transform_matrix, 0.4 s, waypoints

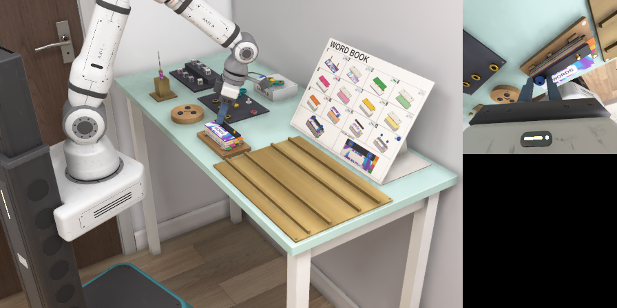R 390 -189 60, -21 26 -94, -78 -62 0, 27. Base. Camera -637 -1232 810, 61 60 -51, 68 -73 -4
matrix: 0.586 -0.782 -0.211 0.390 -0.738 -0.623 0.260 -0.189 -0.335 0.003 -0.942 0.060; gripper: 0.027
base: 0.000 0.000 0.000

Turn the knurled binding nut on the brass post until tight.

matrix: 0.684 -0.724 -0.091 0.389 -0.718 -0.690 0.096 -0.187 -0.133 0.000 -0.991 0.062
base: 0.000 0.000 0.001
